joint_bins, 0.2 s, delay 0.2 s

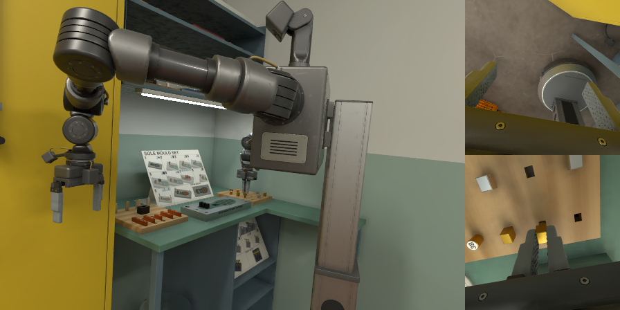R joints 86 77 -119 75 -57 7 18, 379 -675 61, 0 0 -100, -96 28 0, 12. L joints 101 45 -118 99 -69 5 143, 519 362 170, 0 0 -100, 0 -100 0, 110. Torso joints 867. Base. Camera -79 934 409, 32 -94 -9, -94 -33 8

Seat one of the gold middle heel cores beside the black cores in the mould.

130 127 133 145 122 119 144 0 128 128 128 128 128 128 128 255 128 128 128 128
